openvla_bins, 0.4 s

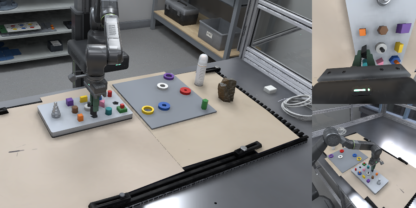R -241 11 1465, -11 84 54, -51 -51 69, 15. Base. Camera 1732, 10 -84 -54

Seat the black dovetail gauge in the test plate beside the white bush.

129 128 129 128 128 128 0 128 128 128
